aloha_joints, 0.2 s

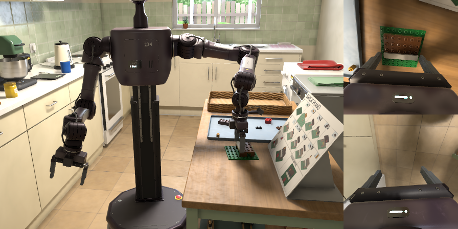R joints 17 11 -3 82 -22 -100 26, 528 -302 -16, -1 -27 -96, 8 96 -27, 110. L joints 54 76 -68 100 -79 -12 16, 410 418 46, 0 3 -100, 100 -7 0, 106. Torso joints 734. Base. Camera 1653 50 623, -94 6 -33, 6 100 -2
[0.949, 1.334, -1.184, 1.739, -1.383, -0.201, 0.288, 0.96, 0.293, 0.195, -0.059, 1.439, -0.377, -1.749, 0.450, 1.00, 0.734, 0.000, 0.000, 0.000]

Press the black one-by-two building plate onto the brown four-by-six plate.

[0.954, 1.336, -1.181, 1.742, -1.391, -0.198, 0.290, 0.96, 0.293, 0.195, -0.060, 1.439, -0.377, -1.748, 0.450, 1.00, 0.734, 0.000, 0.000, 0.001]
